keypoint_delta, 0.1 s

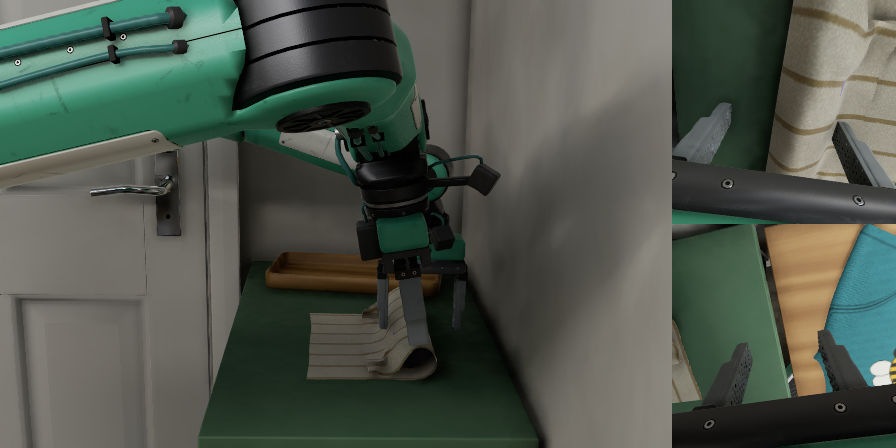R 86 328 907, 17 99 0, -1 0 -100, 60. L 122 436 1214, 0 100 1, -100 0 0, 92. Base. Camera 1332, 0 24 97, 100 -1 0

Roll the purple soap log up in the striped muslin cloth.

R500500500 L489488500501501500501500500 B500500500
